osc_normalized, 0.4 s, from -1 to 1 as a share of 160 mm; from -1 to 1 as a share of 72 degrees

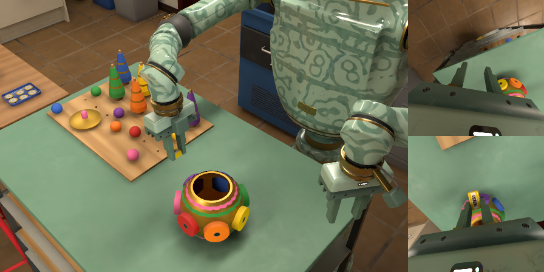R 567 -94 1014, -1 11 -99, -100 9 2, 21. L 501 296 1056, 1 0 -100, 81 -59 1, 40. Base. Camera 1050 468 1700, -54 -53 -65, -69 72 -2

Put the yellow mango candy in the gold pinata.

[0.032, 0.595, 0.041, 0.002, -0.012, -0.073, 1.00, 0.000, 0.000, 0.000, 0.000, 0.000, 0.000, 0.28, 0.000, 0.000, 0.000]
